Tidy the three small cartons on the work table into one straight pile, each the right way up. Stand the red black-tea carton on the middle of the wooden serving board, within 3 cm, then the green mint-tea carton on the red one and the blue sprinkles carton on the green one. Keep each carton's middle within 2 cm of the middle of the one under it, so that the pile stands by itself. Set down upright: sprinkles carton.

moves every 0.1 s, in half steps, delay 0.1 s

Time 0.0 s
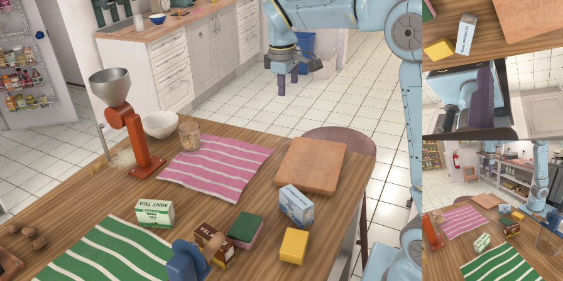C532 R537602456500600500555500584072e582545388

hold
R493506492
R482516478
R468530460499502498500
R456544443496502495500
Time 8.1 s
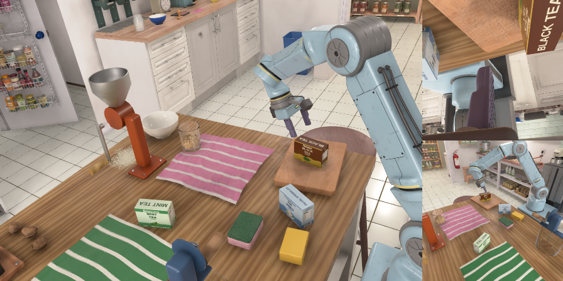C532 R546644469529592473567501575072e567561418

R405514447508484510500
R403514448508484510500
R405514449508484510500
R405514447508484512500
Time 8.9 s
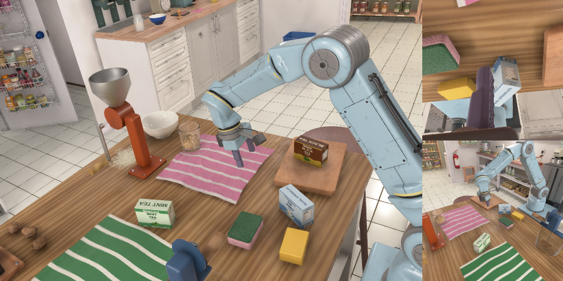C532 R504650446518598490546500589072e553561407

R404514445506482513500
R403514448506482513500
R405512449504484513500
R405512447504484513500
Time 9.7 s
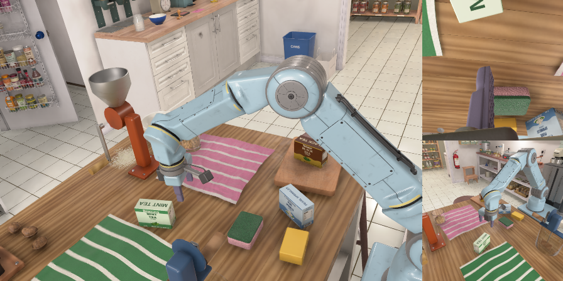C532 R463655422502600500524500597072e534570399

R450508470
R466504480
R485502492
hold
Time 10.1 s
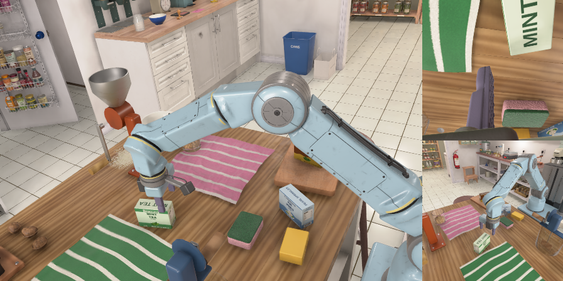C532 R453657416500600500522500598072e527576396

R500500500
hold
R498502501
R491510505
R481520513
R472532518
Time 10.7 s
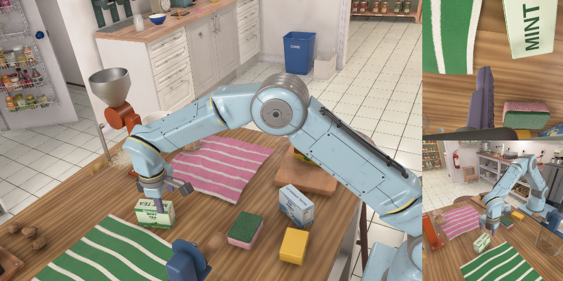C532 R452658417500600500522500597072e526578396

R467542521
R468544519
R473540515500500500483
R482532510
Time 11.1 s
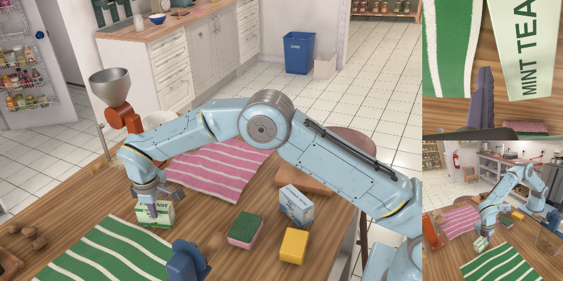C532 R446665420501600499522500598072e519587399

R490522508501500502467
R496510508
R500502506
R499502504
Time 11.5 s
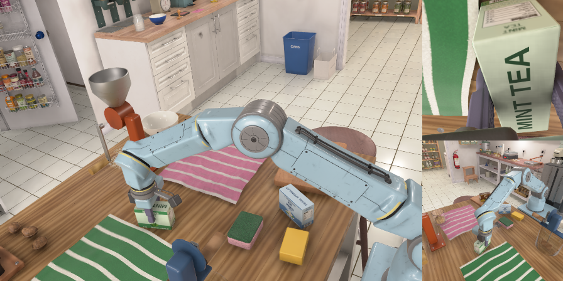C532 R443671423500600500522500598040e516592401

hold
R500502500500500500496
hold
R500498500
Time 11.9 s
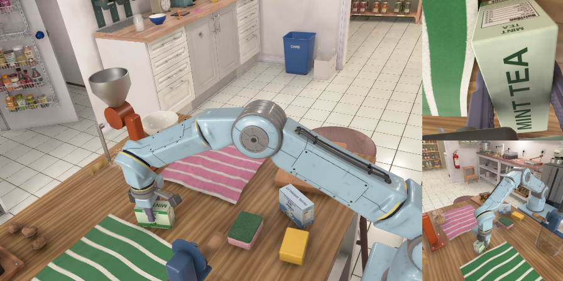C532 R443671423500600500522500598039e516592401

R502482499
R505458503
R517434507500502500500
R532422515500504500500
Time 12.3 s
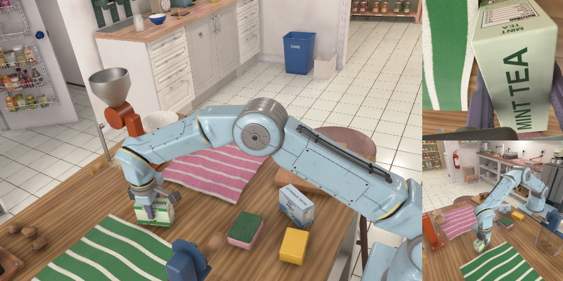C532 R443667423500600500522500598039e518590400

R559432527500506500500
R583448536500510500500
R598468542499512498500
R598480543501512497500
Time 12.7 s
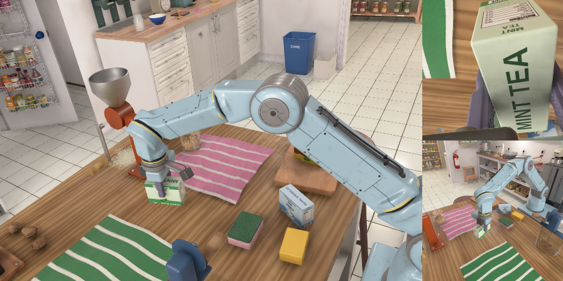C532 R452654428500600500526500597039e529577401

R602486547500514500500
R604486546500516500500
R601486545499516498500
R601486545499514498500
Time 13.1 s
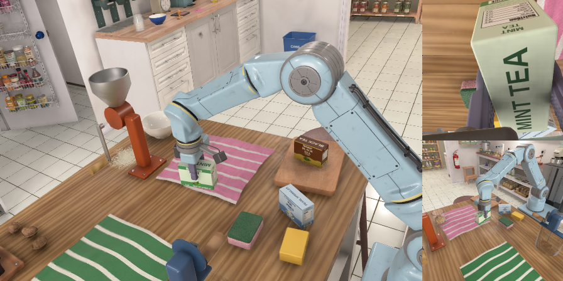C532 R477649439500600500537500593039e544565403

R603486544500514500500
R603486544502516499500
R603486544502516499500
R601486545500514500500
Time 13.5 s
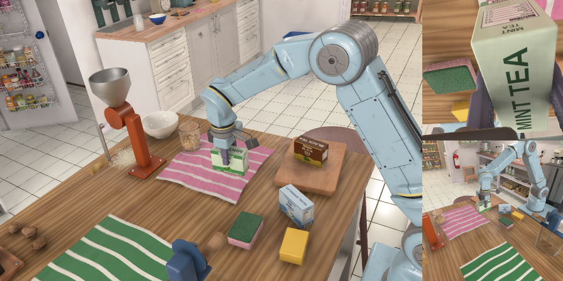C532 R500646448500600500548500588039e557557403

R602486547500514500500
R604486546499514498500
R600486543499514498500
R603486544500516500500
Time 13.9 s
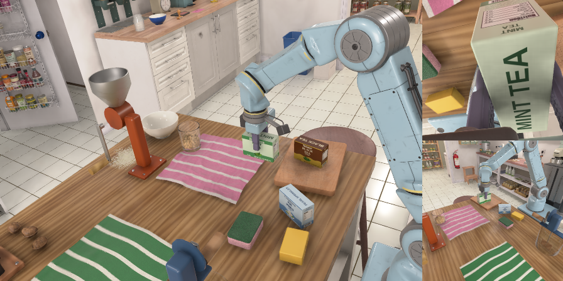C532 R522643458500600500557500582039e568553403

R601486545500514500500
R601486545500512500500
R593488541499508498500
R583494536499506498500
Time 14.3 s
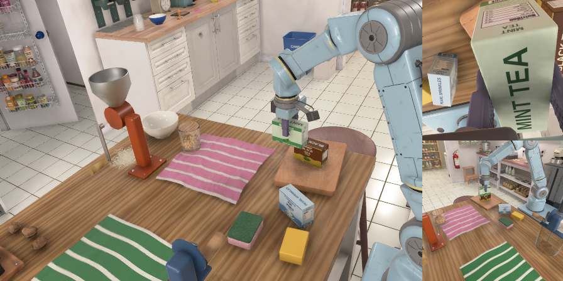C532 R544640468500600500566500575039e577550404

R564514528
R542532520
R520536510
R508530504502500499500
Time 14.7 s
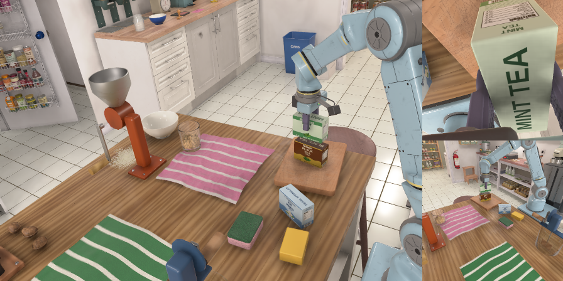C532 R559643474500600499568500574039e581551407

R500516500
hold
hold
hold
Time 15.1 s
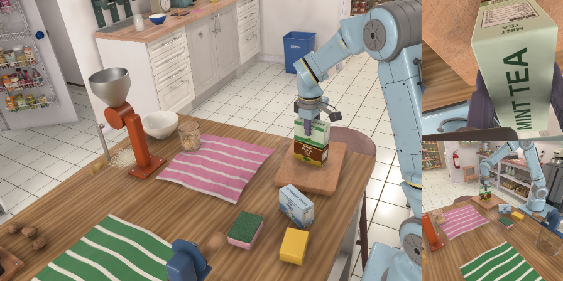C532 R560647475500600500568500574039e581552409

R500506500
R503512501
R501510502
hold
hold
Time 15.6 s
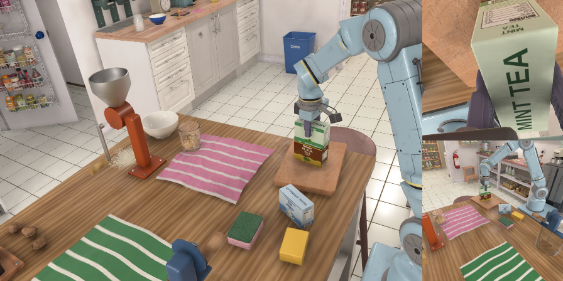C532 R560648475500600500568500574039e580552409

R500500500
hold
hold
hold
R500500500
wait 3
R500500500500500500515
hold
hold
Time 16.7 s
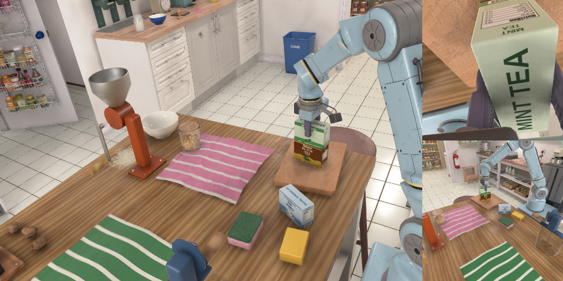C532 R560648475500600500568500574040e580552409

hold
hold
hold
R497486499
R496468495500500500518
